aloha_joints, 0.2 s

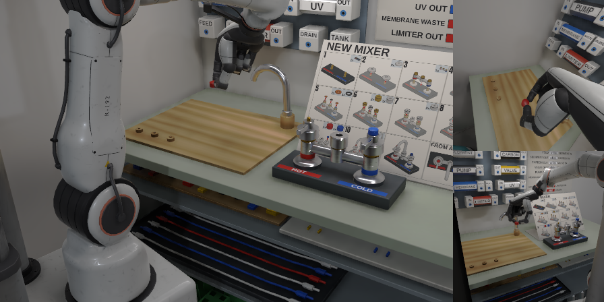R joints -5 4 100 20 80 -80, 526 212 172, -26 18 -95, 58 82 0, 3, tips 25 48 155, 26 81 157, 9 63 92, -14 60 82, -31 58 74. Torso joints 387. Base. Camera -274 -738 587, 59 68 -43, 74 -67 -4
[-0.091, 0.074, 1.746, 0.343, 1.396, -1.396, 0.02, 0.025, 0.048, 0.155, 0.026, 0.081, 0.157, 0.009, 0.063, 0.092, -0.014, 0.060, 0.082, -0.031, 0.058, 0.074, 0.387, 0.000, 0.000, 0.000]

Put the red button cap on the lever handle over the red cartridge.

[0.018, 0.106, 1.706, 0.288, 1.502, -1.505, 0.00, 0.025, 0.052, 0.153, 0.026, 0.077, 0.155, 0.009, 0.063, 0.092, -0.014, 0.060, 0.081, -0.030, 0.058, 0.075, 0.387, 0.000, 0.000, 0.000]
